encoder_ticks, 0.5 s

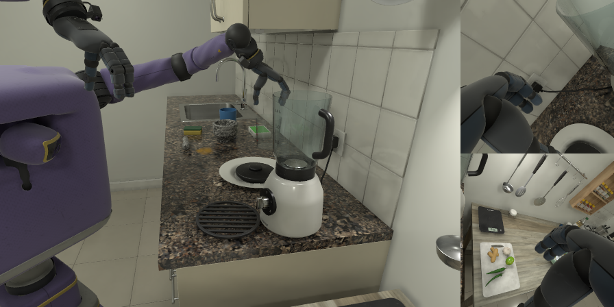R joints 128 -1 -80 87 -93 100 -92, 406 81 402, 0 0 -100, 100 0 0, 83, tips 17 -11 104, 26 92 107, 7 92 107. L joints 126 75 -101 92 -115 92 -131, 483 565 307, -8 9 -99, -76 -65 0, 62, tips 17 -1 105, 26 -79 107, 7 -79 107. Torso joints 396. Camera 881 -227 482, -52 77 -37, 83 56 0
3507,2038,1136,3043,987,3183,999,83,17,-11,104,26,92,107,7,92,107,3477,2903,893,3091,736,3092,553,62,17,-1,105,26,-79,107,7,-79,107,396

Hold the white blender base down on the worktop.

3507,2037,1136,3042,987,3183,998,83,17,-11,104,26,92,107,7,92,107,3498,2859,973,3167,778,3013,533,62,17,-1,105,26,-80,107,7,-80,107,396
